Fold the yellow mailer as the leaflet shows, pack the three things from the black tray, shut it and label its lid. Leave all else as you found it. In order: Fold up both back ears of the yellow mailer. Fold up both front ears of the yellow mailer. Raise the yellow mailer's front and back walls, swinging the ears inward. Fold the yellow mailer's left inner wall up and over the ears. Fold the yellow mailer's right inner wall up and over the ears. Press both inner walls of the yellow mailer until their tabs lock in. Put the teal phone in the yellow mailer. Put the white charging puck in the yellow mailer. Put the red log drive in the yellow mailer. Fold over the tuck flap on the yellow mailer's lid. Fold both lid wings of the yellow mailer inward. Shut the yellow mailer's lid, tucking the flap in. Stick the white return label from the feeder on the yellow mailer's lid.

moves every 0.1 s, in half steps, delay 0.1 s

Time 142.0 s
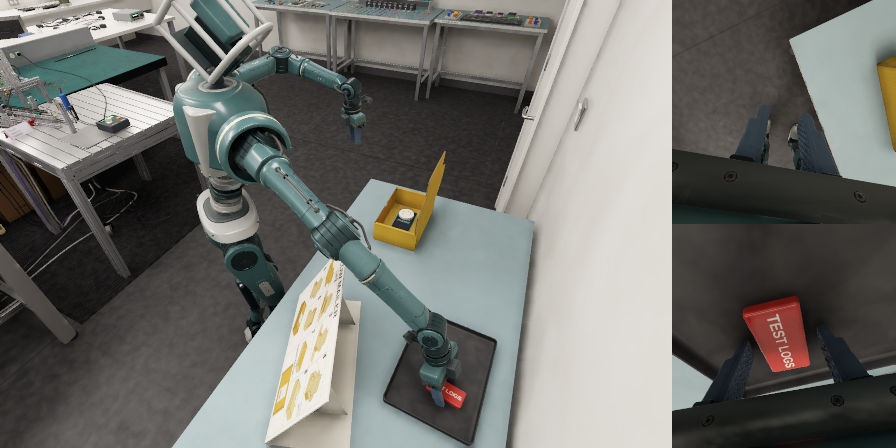C541 R566730351528594480559500581060e499632390 L519682581510599505545500411030e448610612

R500500500500500500495
hold
R500500500500500500495
hold
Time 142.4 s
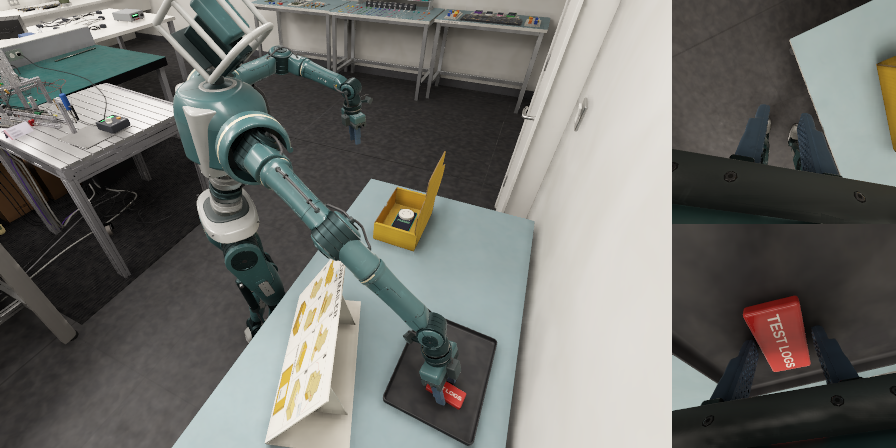C541 R566730351528594480559500581050e499632390 L519682581510599505545500411030e448610612

R501500502500500500495
hold
R500500500500500500495
hold
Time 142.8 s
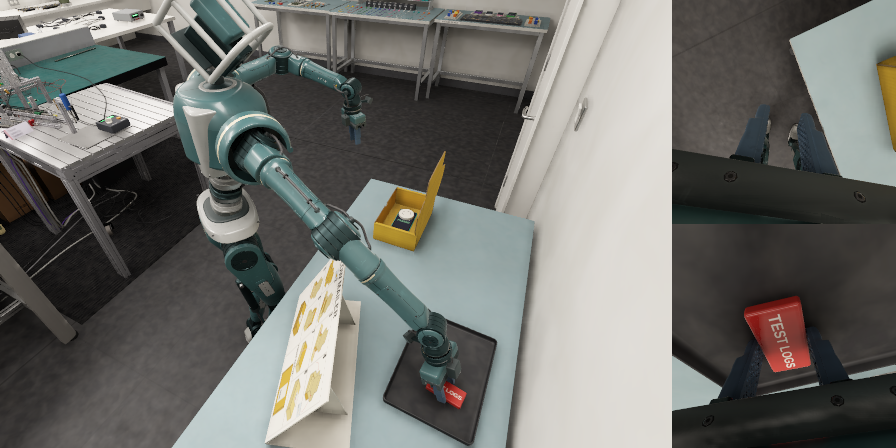C541 R566730352527594480559500581045e499632390 L519682581510599505545500411030e448610612

R500500500500500500495
R500500500
R500500500500500500504
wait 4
R499498498
hold
hold
hold
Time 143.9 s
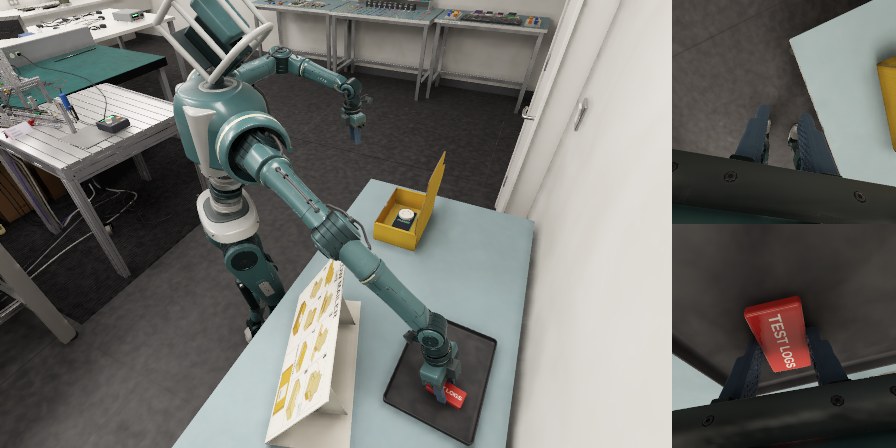C541 R566730351527594480559500581044e499632390 L519682581510599505545500411030e448610612

R497460503
R491420507500498500500
R478394517
R470390533500494500500
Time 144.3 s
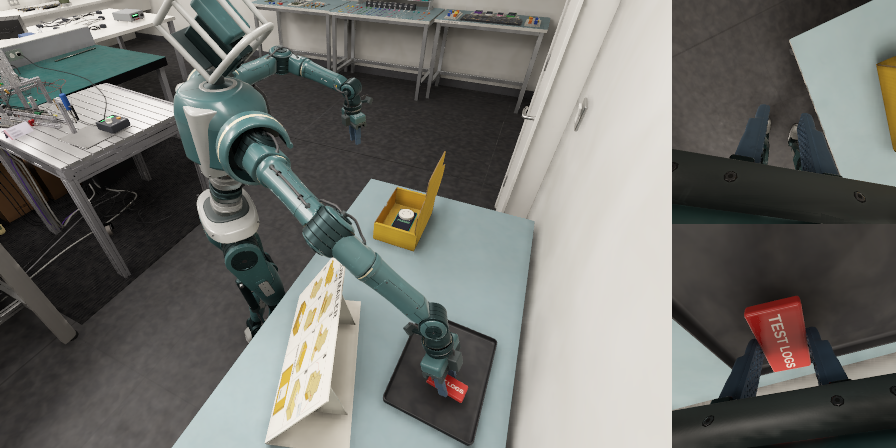C541 R564716353528594480558500581044e491621383 L519682581510599505545500411030e448610612

R466396557500480500500
R466406578502464499500
R468420594502450499500e422478472
R469432604501440502500
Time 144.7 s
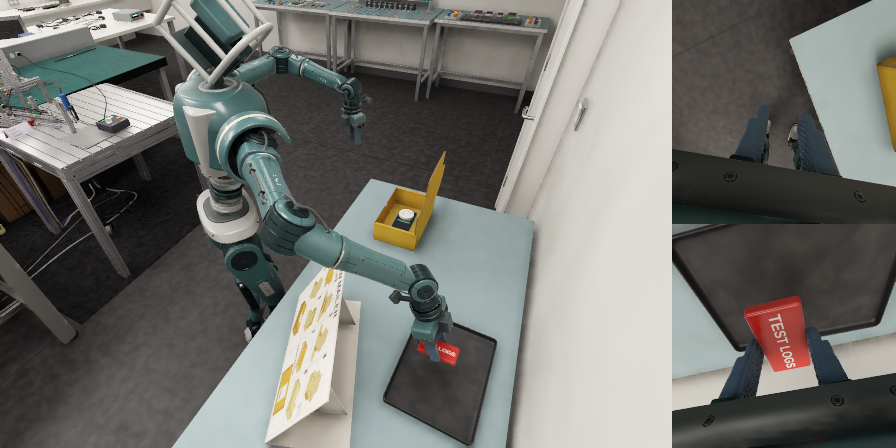C541 R558698365531594485543500590044e477613376 L519682581510599505545500411030e448610612

R469444612501434502500
R468454615501434502500
R467464619502436501500
R466474624502438501500e482498497
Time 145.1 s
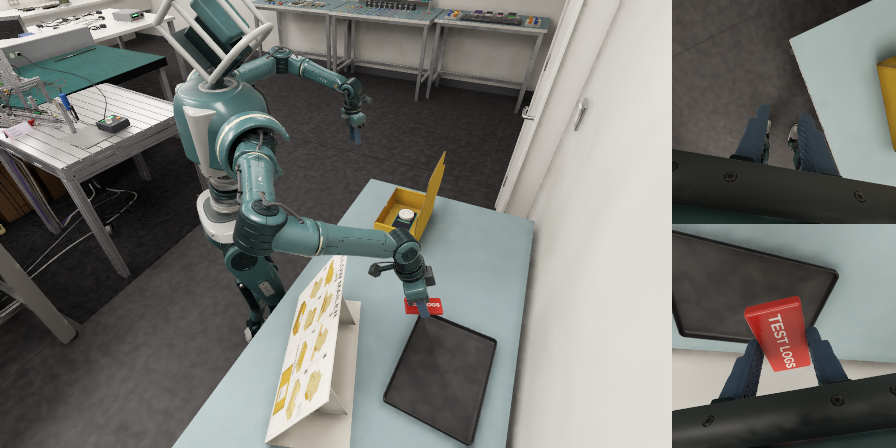C541 R550686391534594502493501600044e464609373 L519682581510599505545500411030e448610612

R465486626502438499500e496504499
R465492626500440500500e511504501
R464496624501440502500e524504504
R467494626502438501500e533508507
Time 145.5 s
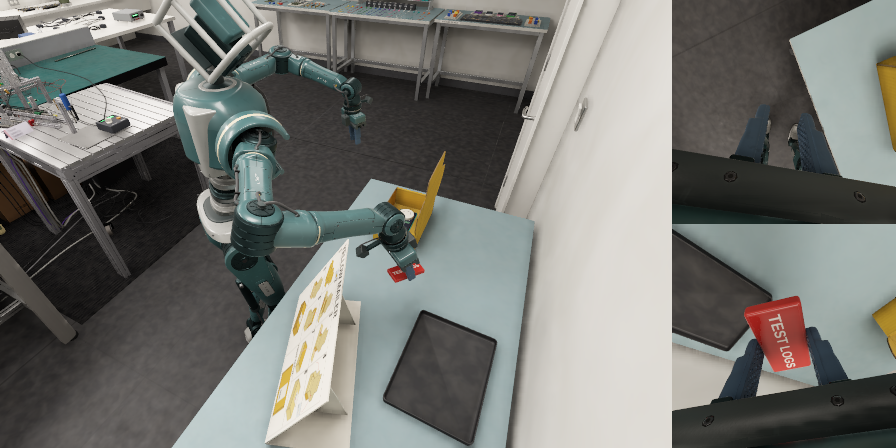C541 R543683418530594516451501587044e465610373 L519681581510599505545500411030e448610612

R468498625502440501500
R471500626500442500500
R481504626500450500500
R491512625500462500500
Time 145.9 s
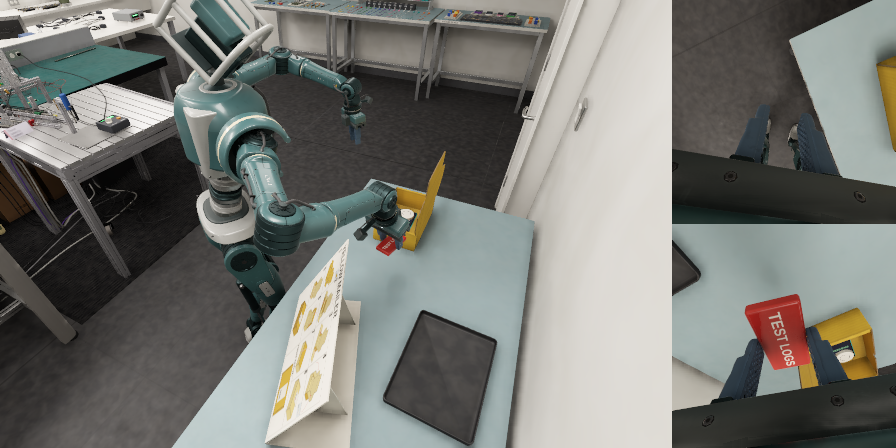C541 R538683444521594527420501560038e477613376 L519681581510599505545500411030e448611612

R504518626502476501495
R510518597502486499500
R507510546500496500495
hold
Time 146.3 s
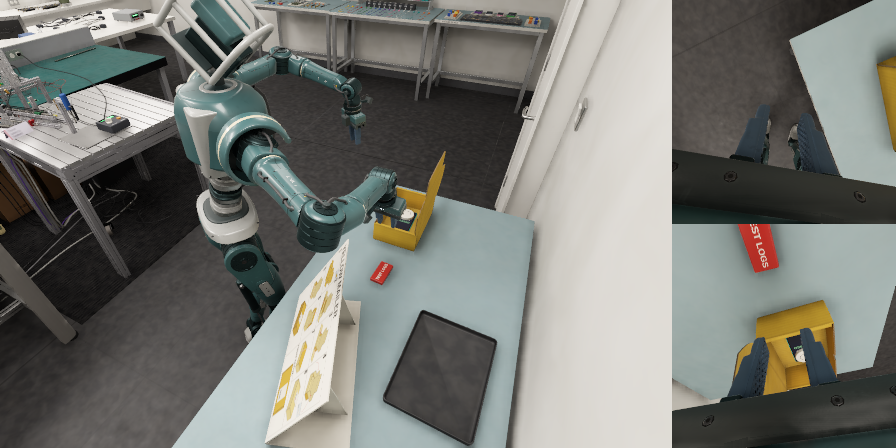C541 R539687463517594529413500550029e493619384 L519682581510599505545500411030e448611612

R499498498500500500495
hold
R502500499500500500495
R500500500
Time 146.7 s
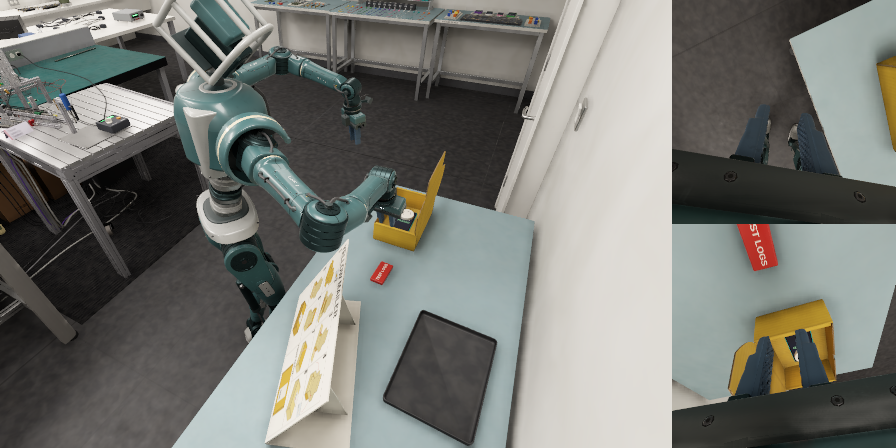C541 R539687463517594529413500550019e493619384 L519682581510599505545500411030e448611612

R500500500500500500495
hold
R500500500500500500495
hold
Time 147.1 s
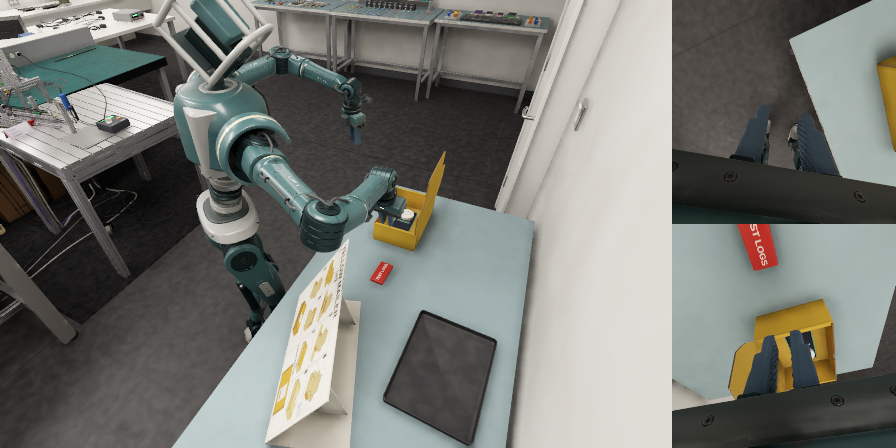C541 R539686463517594529413500550008e493619384 L519682581510599505545500411030e448611612

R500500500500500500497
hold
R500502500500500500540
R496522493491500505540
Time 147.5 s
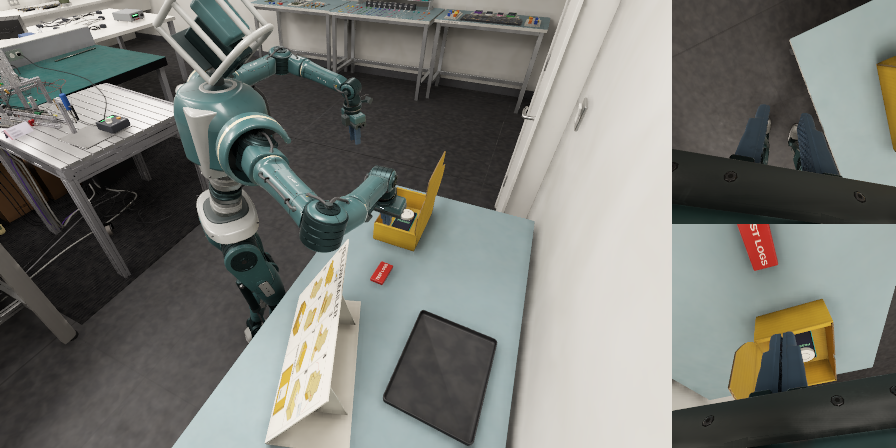C541 R539687463517594529413500550001e493619384 L519682581510599505545500411030e448611612

R493546483480500512540
R492560479475500515540
R494564479473500516540
R492564479473500516540
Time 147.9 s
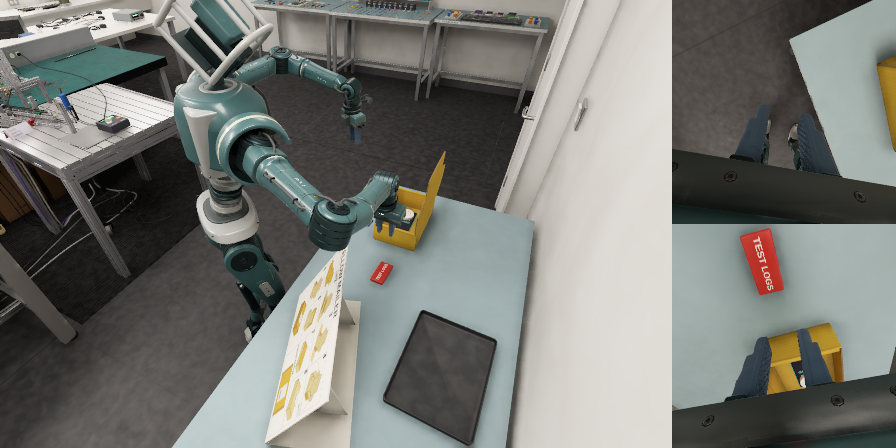C541 R537698459508599514413500550037e499623389 L519682581510599505545500411030e448611612

R492562479473500514500
R492562479473500514500
R494562479473502516500
R496542485482502511500
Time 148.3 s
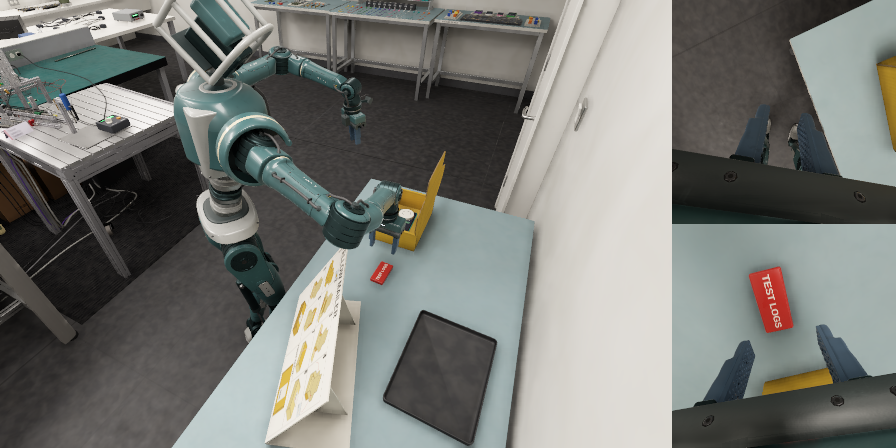C541 R536711455496600494414500550068e506629396 L519682581510599505545500411030e448611612

R498516494493500504500
hold
hold
R503546489
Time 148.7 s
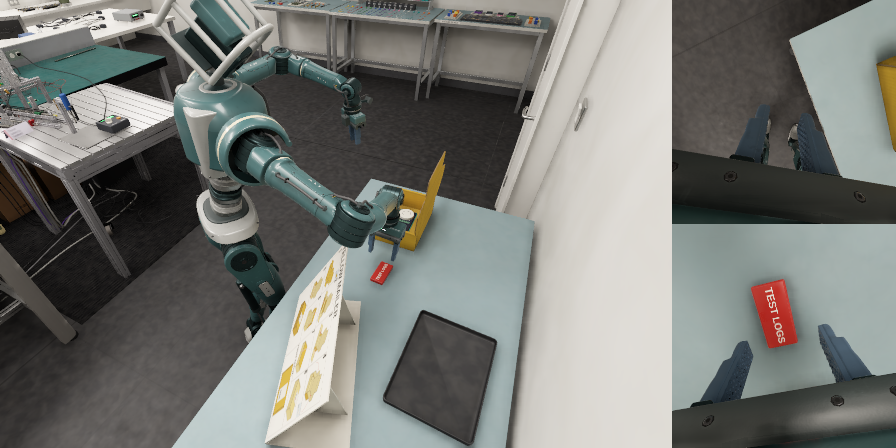C541 R535713454494599491414500550068e507630398 L519682581510599505545500411030e448611612

R506588478
R502592479
R501566489e506518513
R499534496e508508512
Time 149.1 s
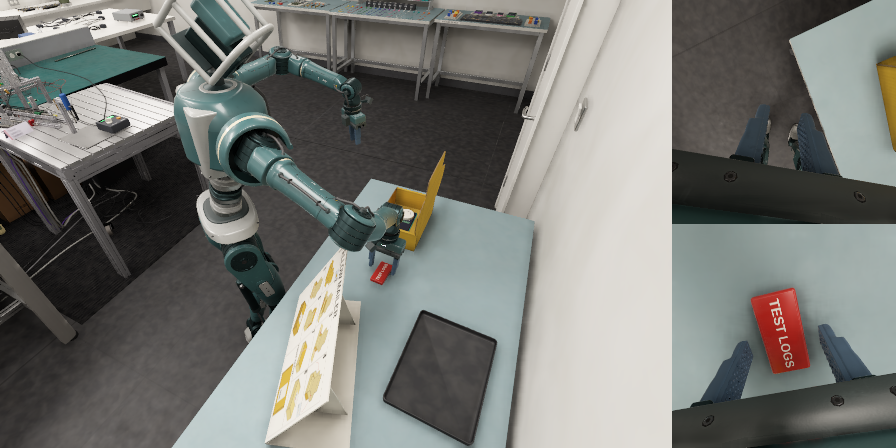C541 R536730450494599491414500550068e508635400 L519682581510599505545500411030e448611612

hold
R500500500
R500500500500500500493
hold
R500500500500500500493
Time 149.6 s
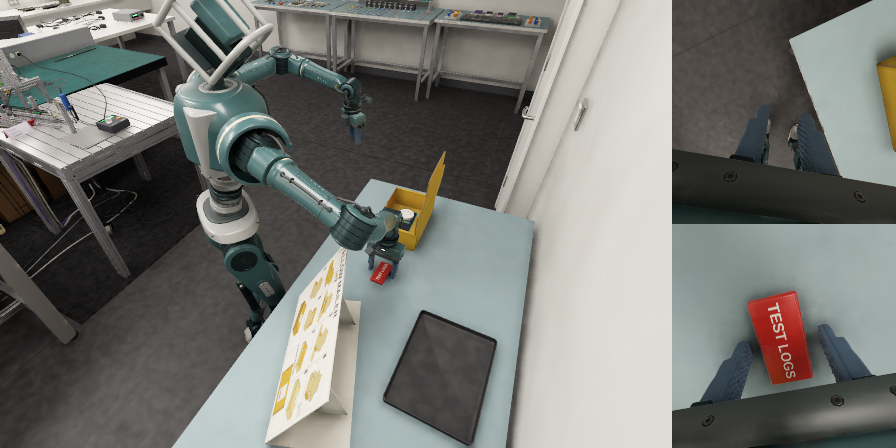C541 R536731450494599491414500550063e509635401 L519682581510599505545500411030e448611612

R500500500500500500493
hold
R500500500500500500493
hold
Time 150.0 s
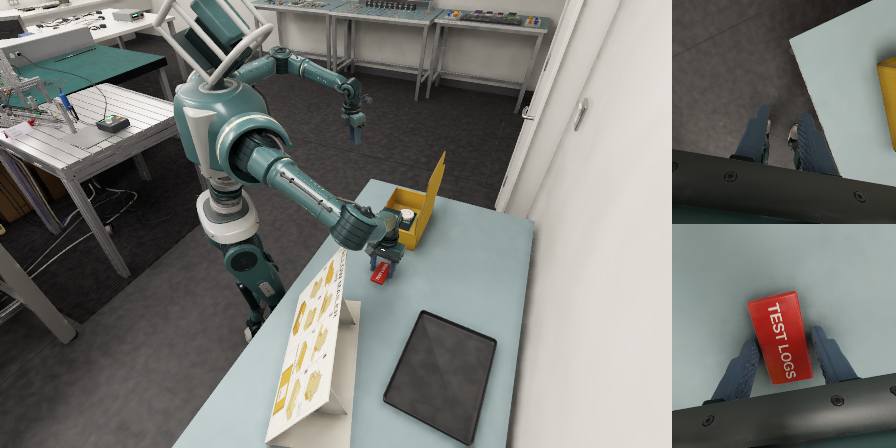C541 R536731450494599491414500550050e509635401 L519682581510599505545500411030e448611612

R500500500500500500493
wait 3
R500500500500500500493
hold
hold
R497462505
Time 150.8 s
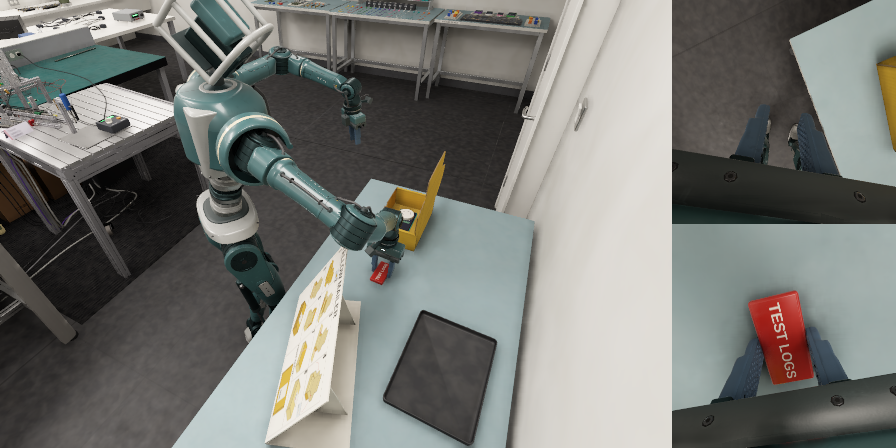C541 R536731450494599491414500550044e509635401 L519682581510599505545500411030e448611612

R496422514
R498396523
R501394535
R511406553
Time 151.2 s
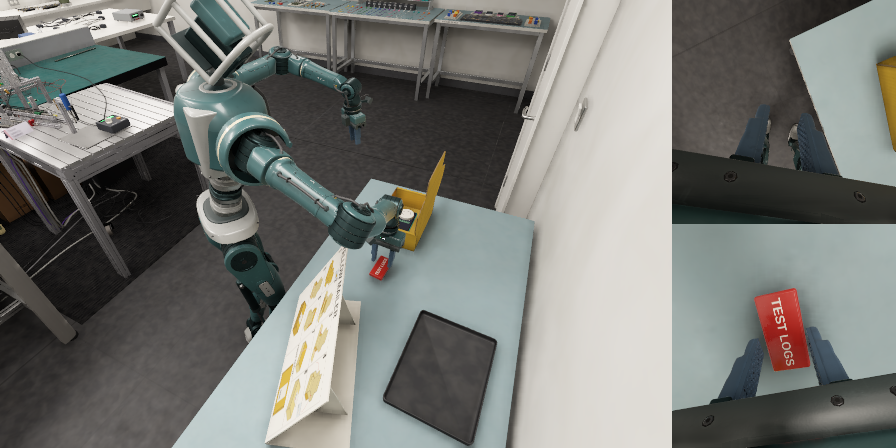C541 R536715454495599491414500550043e508629398 L519682581510599505545500411030e448611612

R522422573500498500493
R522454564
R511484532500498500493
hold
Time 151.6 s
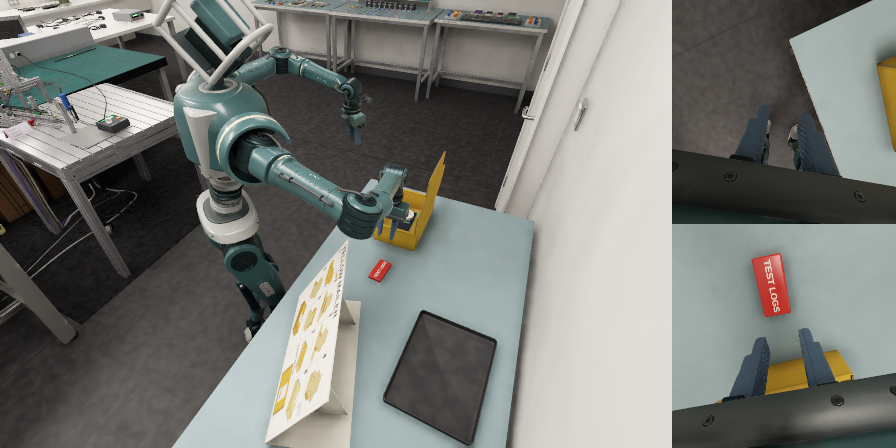C541 R539701466495599491413500550027e513629405 L519682581510599505545500411030e448611612

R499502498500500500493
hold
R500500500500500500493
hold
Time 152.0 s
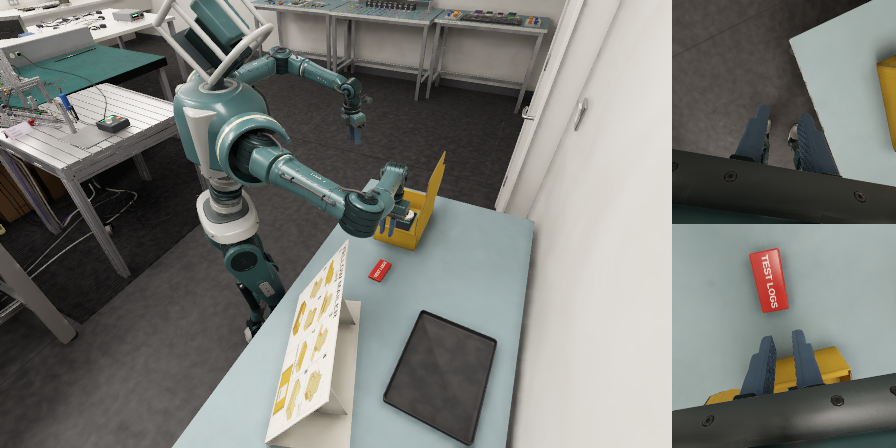C541 R539701466495599491413500549014e513629405 L519682581510599505545500411030e448611612

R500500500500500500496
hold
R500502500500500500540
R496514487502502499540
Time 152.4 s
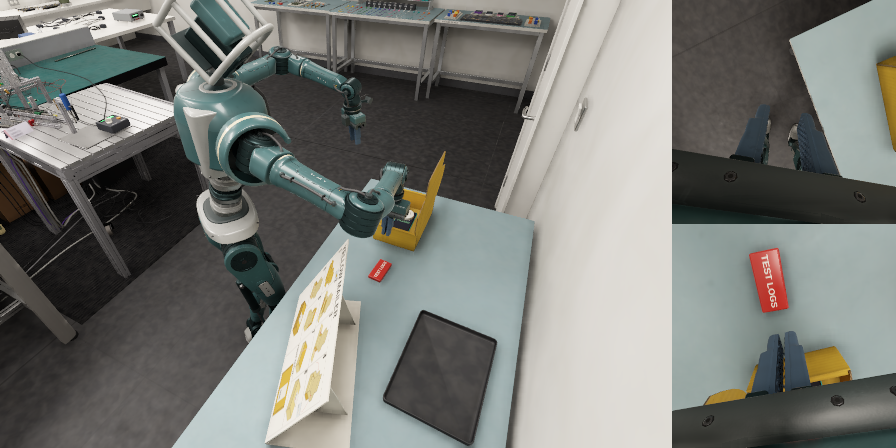C541 R539701466495599491413500549004e513629405 L519682581510599505545500411030e448611612

R492532471502504499540
R489546461502504499540
R489550461502504499540
R490550465503504497536
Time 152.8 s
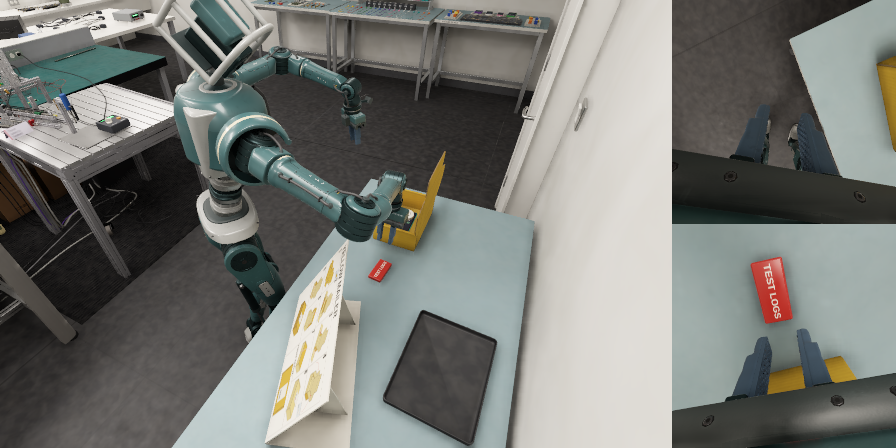C541 R538708460495600492414500551036e509630400 L519682581510599505545500411030e448611612

R489552470503504497500
R492556477
R495558483500502500500
R495558489
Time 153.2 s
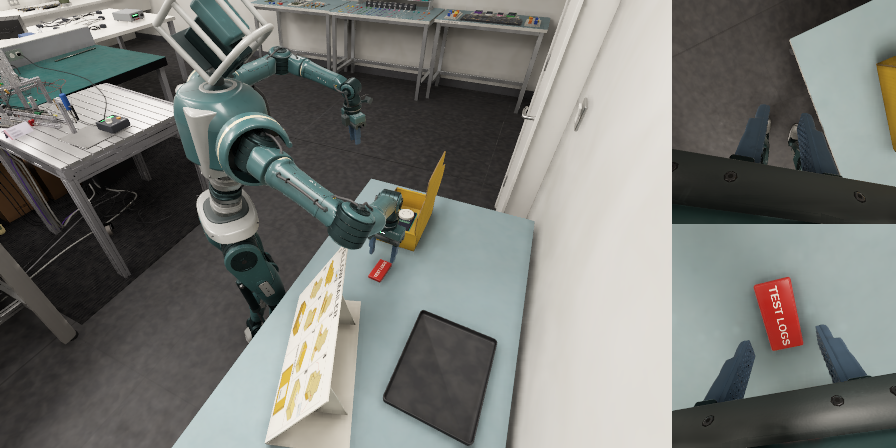C541 R536720455496600494415500553068e507633398 L519682581510599505545500411030e448611612

R496556493
R497548497
R499538498
R500524500
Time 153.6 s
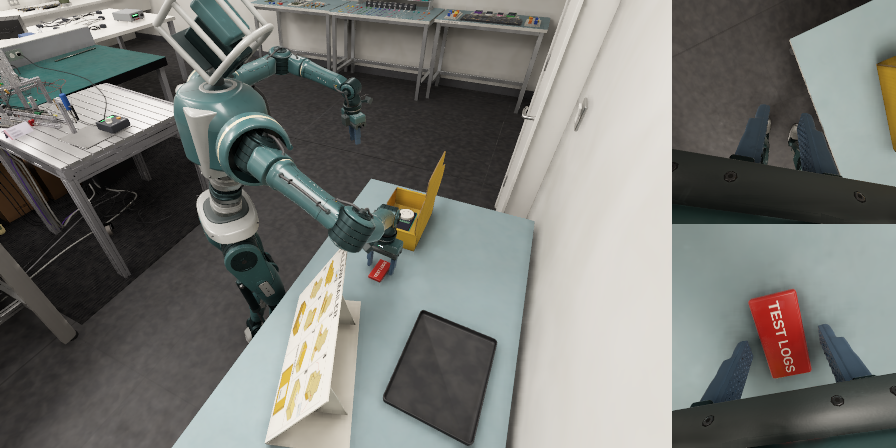C541 R535730453496600494416500554068e508636400 L519682581510599505545500411030e448611612

hold
R500508500500500500494
hold
R500508500500500500494
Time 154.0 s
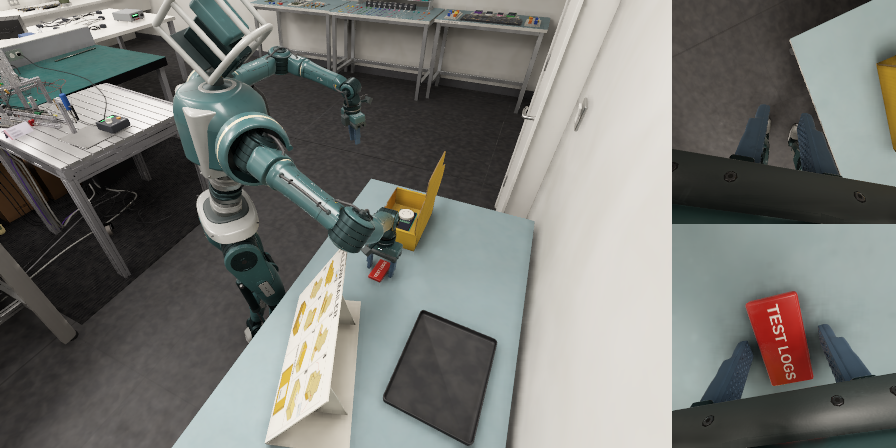C541 R535732453497600494416500554063e508637401 L519682581510599505545500411030e448611612

R499508498500500500494
hold
R499508498499500502494
hold
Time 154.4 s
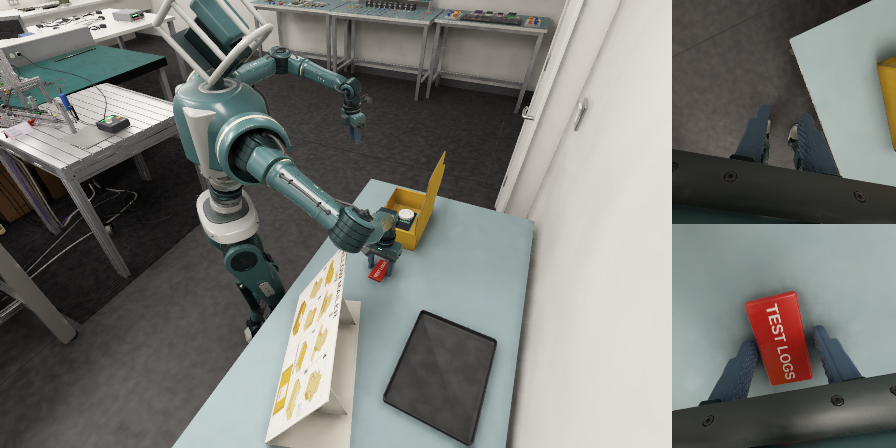C541 R535732453497600494416500554054e508637401 L519682581510599505545500411030e448611612

R498508501500500500494
R498508501500500500500
R499508498500500500494
hold
